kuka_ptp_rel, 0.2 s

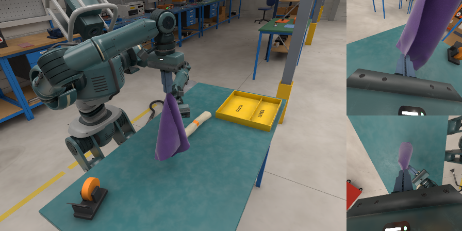R joints 118 17 -91 77 -65 103 -27, 467 -54 386, 1 0 -100, -100 1 -1, 1. L joints 52 50 -75 124 -150 32 35, 454 31 153, 56 -71 -43, -79 -61 -2, 2. Torso joints 419. Base. Camera 847 -593 693, -47 70 -53, 84 53 -5

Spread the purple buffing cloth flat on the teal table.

R: PTP_REL {A1 -0.63, A2 1.57, A3 -0.61, A4 -1.23, A5 -1.94, A6 -0.09, A7 -3.22}
R: GRIP(3.0)
L: PTP_REL {A1 11.70, A2 -0.14, A3 -4.52, A4 -2.10, A5 14.26, A6 5.35, A7 -9.22}
L: GRIP(3.4)
